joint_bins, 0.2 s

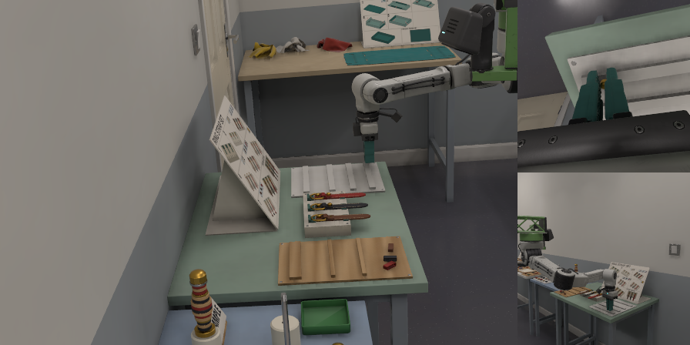R joints 82 77 -98 111 75 -87 17, 751 -277 33, 0 0 -100, -22 98 0, 10. Torso joints 356. Base. Camera 489 1775 805, 27 -89 -36, -96 -26 -9

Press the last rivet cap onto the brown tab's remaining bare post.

123 130 134 140 132 121 143 0 128 128 128 128
